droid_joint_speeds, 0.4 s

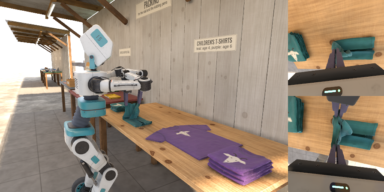R joints 91 29 -78 127 -87 90 94, 320 -34 148, 6 18 -98, 8 -98 -18, 4. L joints 102 0 -95 71 -76 100 75, 449 -15 147, -8 17 -98, 6 -98 -17, 4. Torso joints 297. Base. Camera -250 -1566 506, 43 89 -18, 90 -43 0

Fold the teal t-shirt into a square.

[0.00, 0.02, 0.00, 0.01, 0.00, 0.00, -0.01, 0.98, 0.00, -0.03, 0.00, -0.04, 0.00, 0.01, -0.01, 0.98, 0.000, 0.000, 0.000, 0.000]
